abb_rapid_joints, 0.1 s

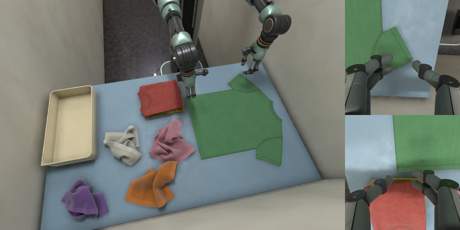R joints 18 -9 69 -1 -86 3, 507 -130 97, -1 14 -99, 100 -1 -1, 35, tips 0 -27 146, 12 25 146, -12 25 146. L joints 2 -5 90 1 -91 0, 431 183 98, 1 -10 -99, -100 1 -1, 34, tips 0 26 145, 12 -25 146, -12 -25 146. Torso joints 881. Base. Camera 903 -288 760, -39 8 -92, 19 98 0
T_ROB_R: MoveAbsJ [17.6,-9.3,68.8,-0.8,-86.4,3.3], vmax, fine, tool0;
T_ROB_R: g_MoveTo 34.6;
T_ROB_R: Set_thumb [0.0,-26.5,145.7];
T_ROB_R: Set_index [11.5,25.2,146.5];
T_ROB_R: Set_middle [-11.5,25.2,146.5];
T_ROB_L: MoveAbsJ [2.1,-5.0,89.6,0.9,-91.2,-0.4], vmax, fine, tool0;
T_ROB_L: g_MoveTo 34.4;
T_ROB_L: Set_thumb [0.0,26.5,145.1];
T_ROB_L: Set_index [11.5,-25.1,146.3];
T_ROB_L: Set_middle [-11.5,-25.1,146.3];
Set_torso [880.9];
Set_base [0.0,0.0,0.0];

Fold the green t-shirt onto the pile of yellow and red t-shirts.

T_ROB_R: MoveAbsJ [18.4,-8.9,64.8,0.3,-83.1,3.2], vmax, fine, tool0;
T_ROB_R: g_MoveTo 35.1;
T_ROB_R: Set_thumb [0.0,-26.4,146.1];
T_ROB_R: Set_index [11.5,25.3,146.2];
T_ROB_R: Set_middle [-11.5,25.3,146.2];
T_ROB_L: MoveAbsJ [2.4,-5.2,86.4,0.7,-88.3,-0.4], vmax, fine, tool0;
T_ROB_L: g_MoveTo 34.7;
T_ROB_L: Set_thumb [0.0,26.8,145.2];
T_ROB_L: Set_index [11.5,-25.1,146.1];
T_ROB_L: Set_middle [-11.5,-25.1,146.1];
